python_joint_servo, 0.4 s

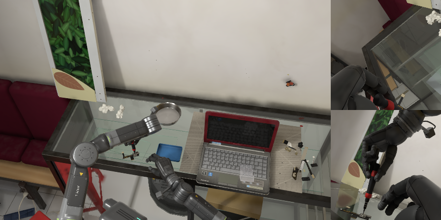R joints 47 32 -61 110 4 -22 71, 501 55 51, 39 72 -57, 62 26 74, 20, tips 15 29 125, 24 64 126, 6 64 125, -10 40 66, -21 39 60. L joints 115 6 -120 62 94 -106 131, 566 151 114, 4 5 -100, -7 -100 -5, 9, tips 15 -34 124, 23 -59 126, 6 -57 125, -10 -43 56, -22 -42 51. Torso joints 371. Camera -336 -265 1422, 64 18 -75, 21 -98 -5
right.servo_j([0.813, 0.559, -1.065, 1.917, 0.062, -0.380, 1.242])
right.gripper.move(0.020)
right.move_thumb(0.015, 0.029, 0.125)
right.move_index(0.024, 0.064, 0.126)
right.move_middle(0.006, 0.064, 0.125)
right.move_ring(-0.010, 0.040, 0.066)
right.move_little(-0.021, 0.039, 0.060)
left.servo_j([2.010, 0.112, -2.092, 1.080, 1.632, -1.849, 2.280])
left.gripper.move(0.009)
left.move_thumb(0.015, -0.034, 0.124)
left.move_index(0.023, -0.059, 0.126)
left.move_middle(0.006, -0.057, 0.125)
left.move_ring(-0.010, -0.043, 0.056)
left.move_little(-0.022, -0.042, 0.051)
torso.move(0.371)

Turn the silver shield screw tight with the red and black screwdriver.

right.servo_j([0.814, 0.559, -1.065, 1.916, 0.062, -0.380, 1.242])
right.move_middle(0.007, 0.064, 0.125)
right.move_ring(-0.010, 0.040, 0.067)
left.servo_j([2.004, 0.113, -2.093, 1.082, 1.628, -1.844, 2.283])
left.gripper.move(0.000)
left.move_thumb(0.018, -0.055, 0.117)
left.move_index(0.021, -0.043, 0.120)
left.move_middle(0.006, -0.052, 0.123)
left.move_little(-0.021, -0.042, 0.051)
